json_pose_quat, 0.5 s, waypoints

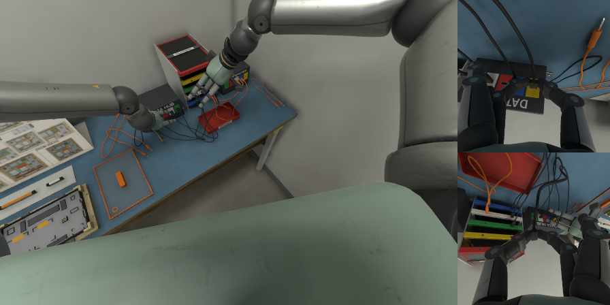R 634 -26 231, 27 49 -83, -81 58 8, 5, tips 0 -11 143, 23 77 145, 0 11 146, -23 87 141. L 637 228 68, 56 14 -81, -36 93 -9, 8, tips 0 14 144, 23 -87 141, 0 -12 145, -23 -78 145. Base. Camera 120 -12 658, 47 -9 -88, -19 -98 0
{"right": {"position": [0.634, -0.026, 0.231], "rotation": [0.238, -0.427, 0.857, 0.166], "gripper": 0.005, "thumb": [0.000, -0.011, 0.143], "index": [0.023, 0.077, 0.145], "middle": [0.000, 0.011, 0.146], "ring": [-0.023, 0.087, 0.141]}, "left": {"position": [0.637, 0.228, 0.068], "rotation": [0.305, -0.189, 0.933, 0.015], "gripper": 0.008, "thumb": [0.000, 0.014, 0.144], "index": [0.023, -0.087, 0.141], "middle": [0.000, -0.012, 0.145], "ring": [-0.023, -0.078, 0.145]}, "base": [0.000, 0.000, 0.000]}

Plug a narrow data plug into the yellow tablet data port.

{"right": {"position": [0.634, -0.027, 0.231], "rotation": [0.239, -0.424, 0.858, 0.165], "gripper": 0.000, "thumb": [0.000, 0.022, 0.121], "index": [0.023, 0.077, 0.146], "middle": [0.000, -0.041, 0.096], "ring": [-0.023, 0.088, 0.141]}, "left": {"position": [0.647, 0.232, 0.064], "gripper": 0.000, "thumb": [0.000, -0.022, 0.119], "index": [0.023, -0.090, 0.139], "middle": [0.000, 0.038, 0.101], "ring": [-0.023, -0.079, 0.145]}}
